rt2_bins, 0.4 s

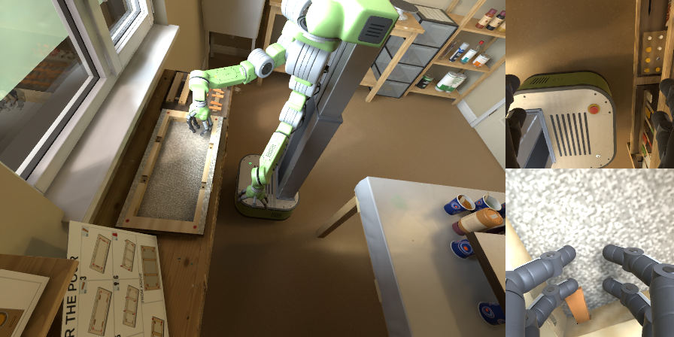R 449 114 805, 2 10 -99, 93 -37 -1, 24, tips 18 -20 146, 18 20 146, -18 20 146, -18 -20 146. L 148 349 572, 0 0 -100, 99 -11 0, 126, tips 18 74 147, 18 -74 147, -18 -74 147, -18 74 147. Base. Camera 275 879 1636, -9 -57 -82, -99 -5 14

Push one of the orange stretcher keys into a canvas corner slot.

0 125 123 128 128 128 128 205 128 128 128 128 128 128 128 128 128 128 128 128 128 128 128 128 128 128 0 128 128 128 128 128 128 128 128 128 128 128 128 128 128 128
